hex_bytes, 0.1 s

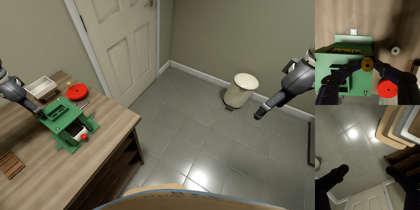R 301 315 220, 0 100 0, -89 0 -46, 69, tips 0 -43 146, 0 42 147. L -418 413 277, 0 100 0, -89 0 46, 19, tips 0 18 145, 0 -17 146. Base. Camera 572, 0 80 60, 100 0 0

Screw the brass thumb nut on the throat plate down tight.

7FF8047FF80080080074D800800800800800800800800800803803AA6F7F8008008008007F3806800800800
